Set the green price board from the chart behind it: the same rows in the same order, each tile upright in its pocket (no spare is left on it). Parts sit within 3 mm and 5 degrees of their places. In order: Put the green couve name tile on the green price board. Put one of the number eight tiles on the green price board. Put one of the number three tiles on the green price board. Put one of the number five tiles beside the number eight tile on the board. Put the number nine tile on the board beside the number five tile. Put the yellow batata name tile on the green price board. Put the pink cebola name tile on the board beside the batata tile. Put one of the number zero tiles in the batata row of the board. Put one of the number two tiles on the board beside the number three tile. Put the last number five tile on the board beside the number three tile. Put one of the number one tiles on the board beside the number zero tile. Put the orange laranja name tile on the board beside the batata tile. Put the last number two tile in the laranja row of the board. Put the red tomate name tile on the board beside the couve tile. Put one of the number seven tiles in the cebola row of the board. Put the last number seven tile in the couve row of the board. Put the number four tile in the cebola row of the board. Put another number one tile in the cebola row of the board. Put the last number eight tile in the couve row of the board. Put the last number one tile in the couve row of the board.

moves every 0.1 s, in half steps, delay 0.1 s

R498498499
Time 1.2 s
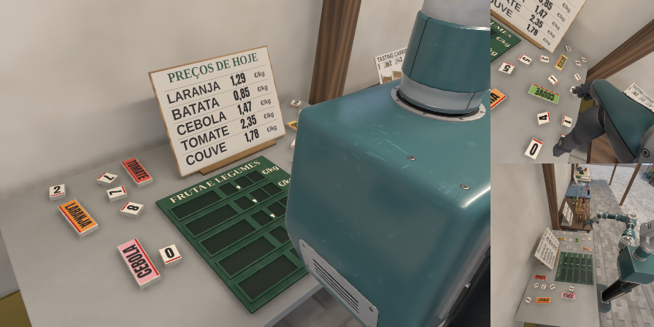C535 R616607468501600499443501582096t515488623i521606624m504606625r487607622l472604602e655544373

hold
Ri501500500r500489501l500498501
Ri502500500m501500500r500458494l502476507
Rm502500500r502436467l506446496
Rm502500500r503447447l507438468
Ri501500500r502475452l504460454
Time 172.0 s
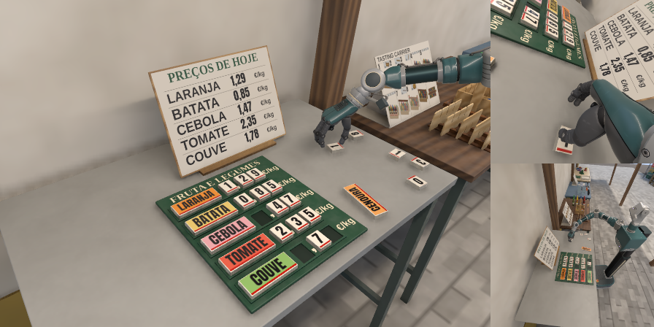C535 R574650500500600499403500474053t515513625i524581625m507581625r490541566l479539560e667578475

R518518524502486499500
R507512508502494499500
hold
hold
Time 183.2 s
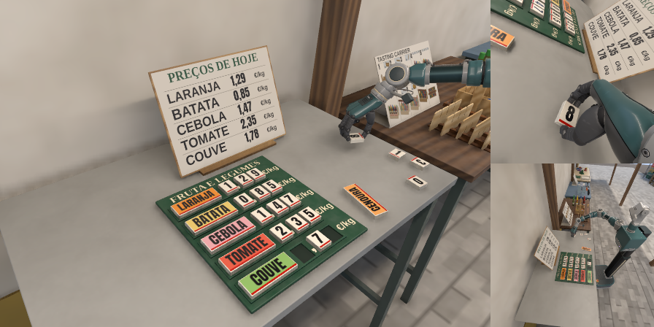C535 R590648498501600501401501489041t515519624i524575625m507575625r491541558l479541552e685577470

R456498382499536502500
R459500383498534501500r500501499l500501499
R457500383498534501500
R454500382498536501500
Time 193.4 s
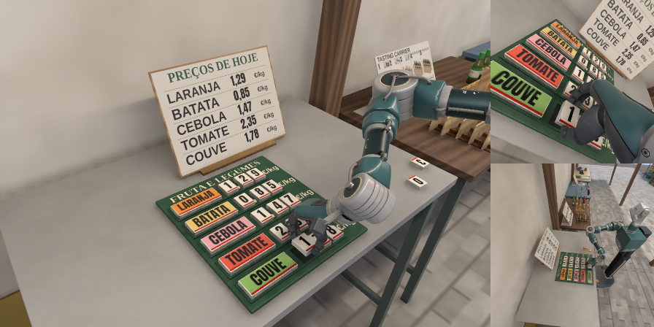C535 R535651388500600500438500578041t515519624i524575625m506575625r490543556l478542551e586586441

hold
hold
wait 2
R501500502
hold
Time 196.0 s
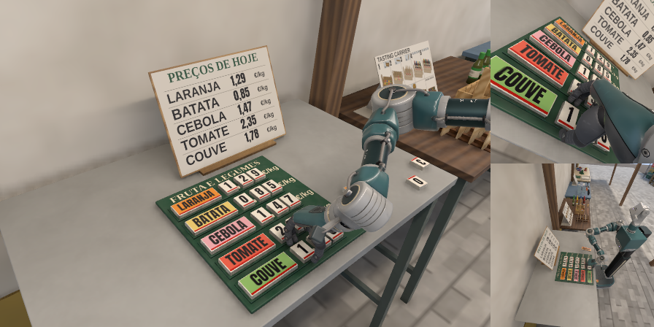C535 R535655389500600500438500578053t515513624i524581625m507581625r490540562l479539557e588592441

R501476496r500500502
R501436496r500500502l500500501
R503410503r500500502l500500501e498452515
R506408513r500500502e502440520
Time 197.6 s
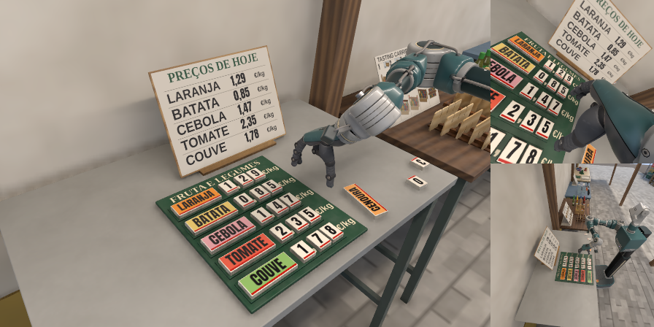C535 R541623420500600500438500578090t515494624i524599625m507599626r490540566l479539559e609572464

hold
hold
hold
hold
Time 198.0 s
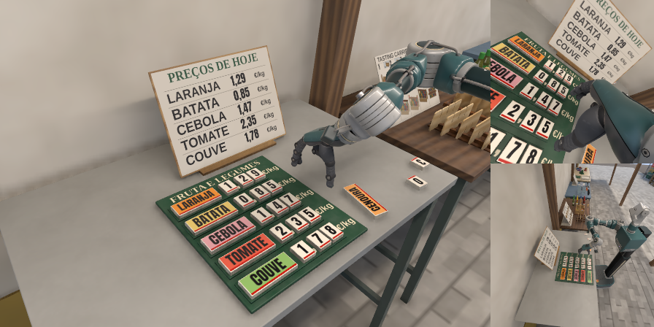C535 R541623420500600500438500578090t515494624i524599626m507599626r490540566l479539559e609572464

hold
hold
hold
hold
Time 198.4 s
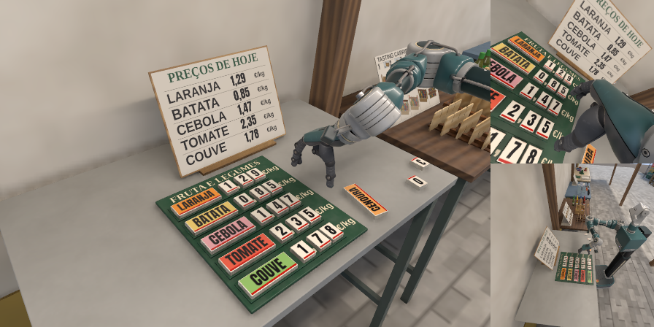C535 R541623420500600500438500578090t515494624i524599625m507599626r490540566l479539559e609572464

done
